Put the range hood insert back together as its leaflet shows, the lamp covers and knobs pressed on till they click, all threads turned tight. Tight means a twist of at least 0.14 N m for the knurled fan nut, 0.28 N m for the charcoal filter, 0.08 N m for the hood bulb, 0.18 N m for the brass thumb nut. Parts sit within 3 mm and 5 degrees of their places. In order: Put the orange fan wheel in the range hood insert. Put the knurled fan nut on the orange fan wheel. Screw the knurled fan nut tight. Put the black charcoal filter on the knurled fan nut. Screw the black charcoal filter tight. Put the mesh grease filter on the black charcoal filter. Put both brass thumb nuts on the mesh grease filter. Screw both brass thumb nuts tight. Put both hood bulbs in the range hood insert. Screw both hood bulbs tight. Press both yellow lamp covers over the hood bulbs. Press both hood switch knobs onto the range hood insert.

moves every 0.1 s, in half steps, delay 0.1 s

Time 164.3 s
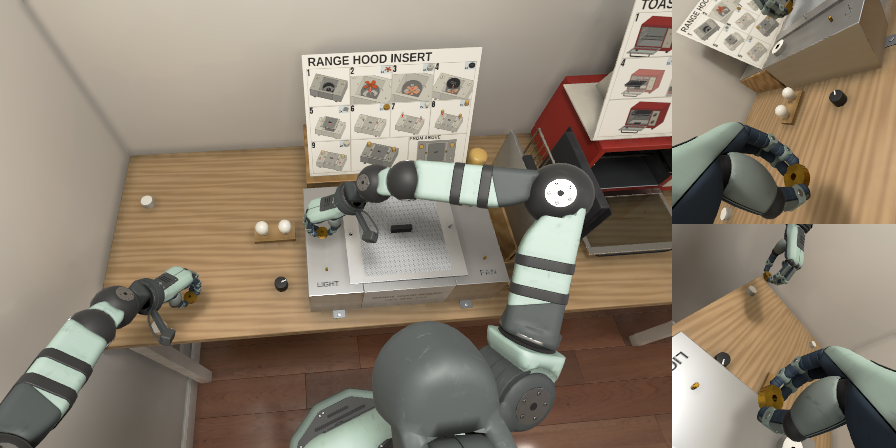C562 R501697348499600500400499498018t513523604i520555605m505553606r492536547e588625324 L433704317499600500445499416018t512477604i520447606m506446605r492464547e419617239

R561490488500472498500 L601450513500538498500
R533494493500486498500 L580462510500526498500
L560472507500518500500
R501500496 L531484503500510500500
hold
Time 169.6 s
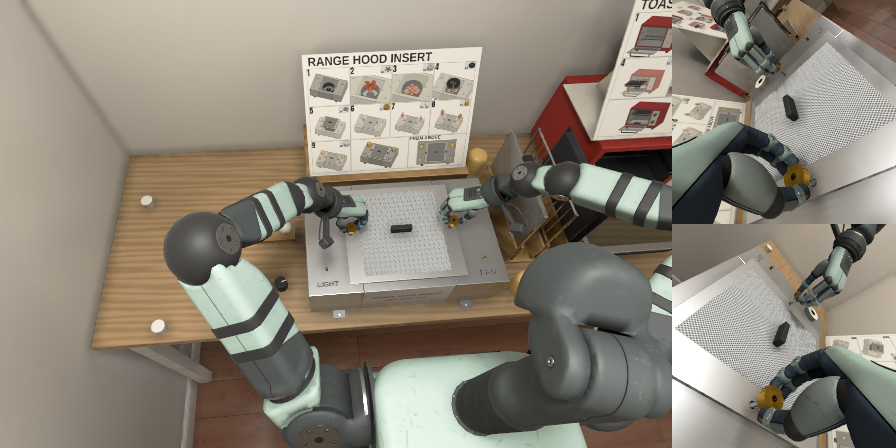C562 R572708362501600503402500518018t513523605i520554605m506552606r492536547e644629313 L513707357500600500409500459018t512477604i520447606m506446605r492464547e461616300

R502516498 L499514496
R500508498 L499508496
R500502498 L500502498
hold
hold
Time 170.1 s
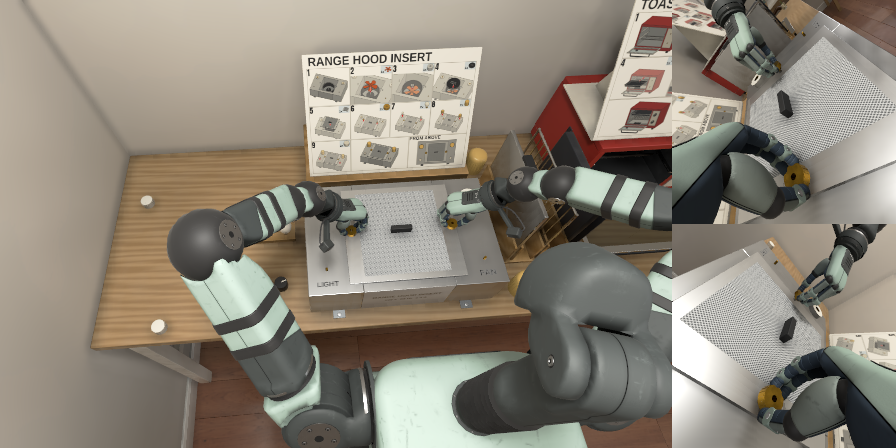C562 R572711362501600503402500518018t513523605i520554605m506552606r492536547e644630314 L513709357500600500409500459018t512477604i520447606m506446605r492464547e461617301

Rt502515495
hold
hold
L499498496
hold
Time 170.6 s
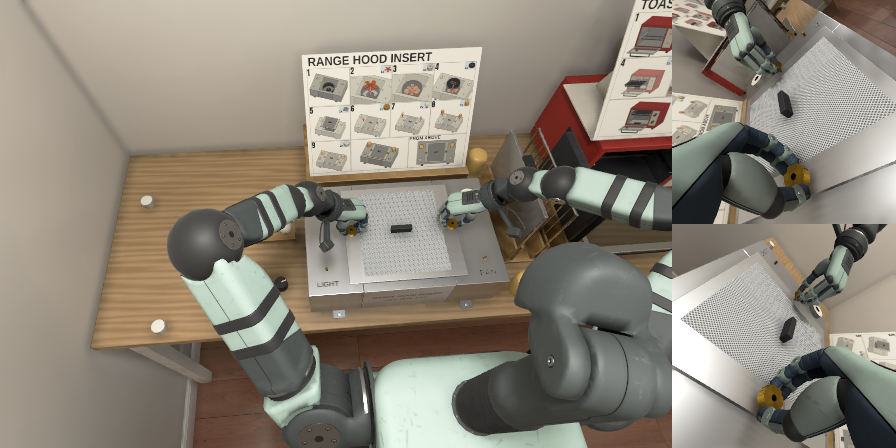C562 R572711362501600503402500518018t514523604i520555605m506552605r492536547e644630314 L513709357500600500409500459018t512477604i520447606m506446605r492464547e461617301

hold
hold
R500504498t500517495i499493498m499491496 L500504498t503483495i499509497m499506498r500499500
R500508498500504500500 L500508498500504500500
R500506498500522500500 L499506496500522500500
R501502496500548500500 L501502496500546500500
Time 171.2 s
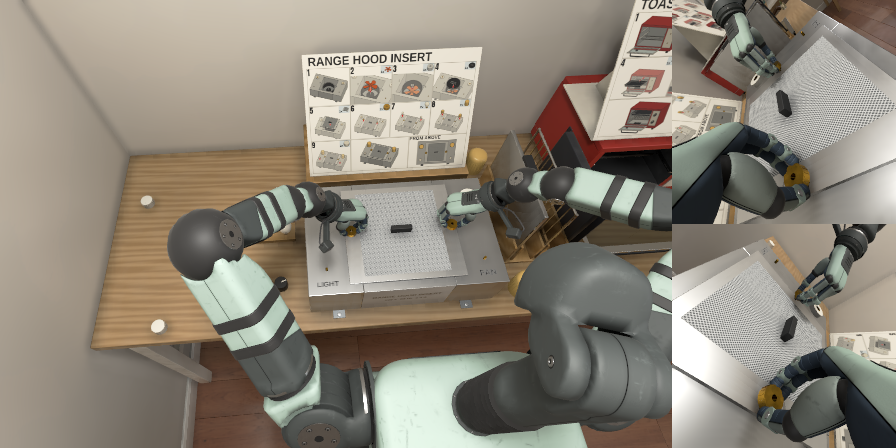C562 R572712362501600504402500521017t514523604i520554605m506552605r492536547e644630314 L513709357500600500408500461018t513477604i520447605m505447605r492464547e461618302

R501502496500578498500 L501504496498578500500
R502502498500600498500e478478501 L501502494498602500500
R501502496500606500500 L499502494500606500500
R501500496500604500500e421462525 L499502492500604500500
R499500496500600500500 L499502492500600500500
